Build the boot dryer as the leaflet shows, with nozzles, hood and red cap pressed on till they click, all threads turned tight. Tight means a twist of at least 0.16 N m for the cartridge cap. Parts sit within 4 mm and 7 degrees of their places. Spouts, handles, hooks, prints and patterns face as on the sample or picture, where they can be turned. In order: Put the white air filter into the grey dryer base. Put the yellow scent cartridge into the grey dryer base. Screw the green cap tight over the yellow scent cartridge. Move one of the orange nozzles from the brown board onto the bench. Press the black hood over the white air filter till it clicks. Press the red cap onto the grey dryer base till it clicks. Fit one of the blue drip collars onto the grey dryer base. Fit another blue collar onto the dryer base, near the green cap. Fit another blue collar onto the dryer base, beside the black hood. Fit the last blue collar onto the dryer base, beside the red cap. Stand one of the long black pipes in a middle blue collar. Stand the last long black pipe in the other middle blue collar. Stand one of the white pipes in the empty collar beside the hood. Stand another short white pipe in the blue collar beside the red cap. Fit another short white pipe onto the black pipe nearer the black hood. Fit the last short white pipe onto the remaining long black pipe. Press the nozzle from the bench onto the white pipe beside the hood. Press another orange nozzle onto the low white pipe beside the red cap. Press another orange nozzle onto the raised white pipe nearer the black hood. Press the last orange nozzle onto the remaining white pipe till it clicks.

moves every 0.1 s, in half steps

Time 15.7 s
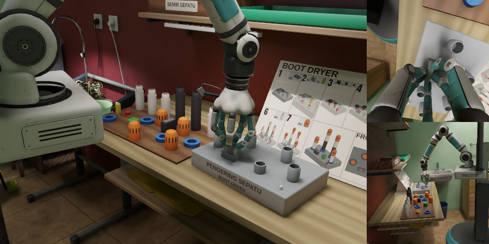C522 R532596459495600499599505510021t500487646i525490647m509512647r484522647l488496646e477454432

Rt500502502i501504499r502499499l500502501
Rt500503502i500505498m499498499r503498498
Ri498505498m498497499r504497498l502502501
R500504497500500503500t500502499i496504498m497495498r505497498l503501500
R500512497502500507500t500501497i494503498m495494498r506496498l504500499
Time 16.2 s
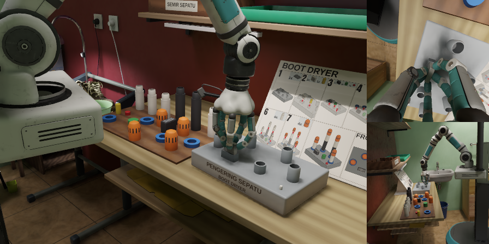C522 R532596459494600500599506510021t500489649i527493646m509513647r484522647l488497648e477454433

R500516497504500508500
R500516497
R498510499t500500499i498499500m499499498r501499500l500500498
Ri496499500l497499499
Ri495499500m500499498r502498500l496498500
